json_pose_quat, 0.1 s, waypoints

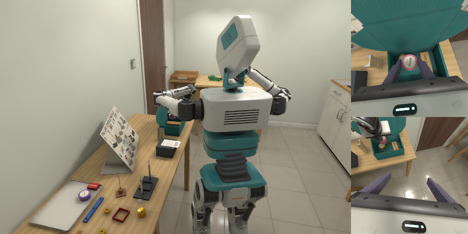R 513 -111 293, 40 40 -82, 71 -71 0, 128. L 573 259 136, 21 52 -83, 93 -37 0, 55. Base. Camera -926 415 810, 90 -11 -42, -12 -99 -1
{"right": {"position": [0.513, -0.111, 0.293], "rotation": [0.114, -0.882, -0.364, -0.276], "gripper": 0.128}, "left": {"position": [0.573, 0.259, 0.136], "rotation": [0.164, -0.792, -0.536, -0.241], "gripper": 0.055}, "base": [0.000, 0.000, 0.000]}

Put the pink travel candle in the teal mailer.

{"right": {"position": [0.513, -0.112, 0.293], "rotation": [0.111, -0.881, -0.366, -0.279]}, "left": {"position": [0.582, 0.256, 0.136], "rotation": [0.170, -0.784, -0.543, -0.247], "gripper": 0.048}}
